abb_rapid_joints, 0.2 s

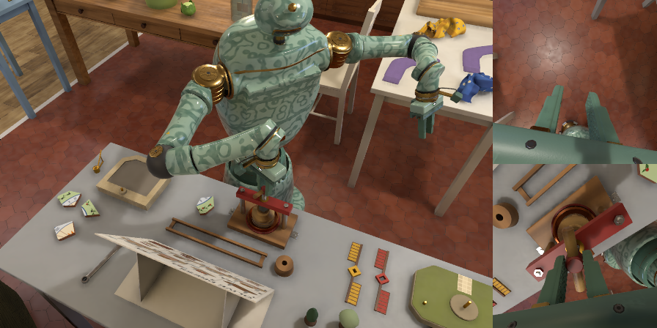R joints 89 49 -64 122 142 -138 -164, 438 -212 182, 0 0 -100, -96 -29 0, 21. L joints 85 78 -59 125 114 -112 94, 474 373 202, 34 8 -94, 21 -98 0, 30. Torso joints 229. Base. Camera 1016 -544 1008, -61 29 -73, 44 90 -1
T_ROB_R: MoveAbsJ [88.6,49.3,-63.9,122.4,142.2,-137.7,-163.6], vmax, fine, tool0;
T_ROB_R: g_MoveTo 20.9;
T_ROB_L: MoveAbsJ [84.6,78.1,-59.3,125.4,113.6,-112.1,93.6], vmax, fine, tool0;
T_ROB_L: g_MoveTo 30.0;
Set_torso [228.8];
Set_base [0.0,0.0,0.0];

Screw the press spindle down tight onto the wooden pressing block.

T_ROB_R: MoveAbsJ [93.0,50.6,-69.4,122.4,139.6,-131.6,-143.4], vmax, fine, tool0;
T_ROB_R: g_MoveTo 15.0;
